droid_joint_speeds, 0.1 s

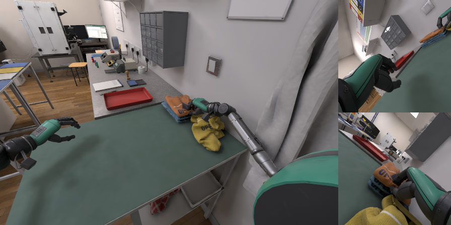R joints 14 38 11 84 67 -40 -34, 597 -453 959, 52 7 -85, 84 13 52, 0, tips 17 43 122, 21 59 126, 5 57 125, -12 52 122, -28 53 109. L joints 43 12 -8 57 90 -54 -77, 679 106 974, 43 -56 -71, -43 56 -71, 30, tips 15 -24 124, 21 -69 125, 4 -70 125, -12 -70 121, -27 -72 109. Torso joints 316. Base. Head -28 32. Camera 105 -42 1390, 72 -40 -57, -47 -88 3

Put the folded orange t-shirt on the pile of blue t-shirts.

[-0.10, 0.03, 0.07, 0.14, -0.02, -0.04, 0.09, 1.00, -0.020, -0.110, 0.060, 0.010, 0.070, 0.040, -0.010, 0.030, 0.020, 0.000, 0.030, 0.000, 0.000, 0.030, 0.000, -0.01, 0.00, 0.00, 0.01, 0.00, 0.00, 0.01, 0.69, 0.000, 0.000, 0.000, 0.000, 0.000, 0.000, 0.000, 0.000, 0.000, 0.000, 0.000, 0.000, 0.000, 0.000, 0.000, 0.000, 0.000, 0.000, 0.00, 0.00, 0.00]
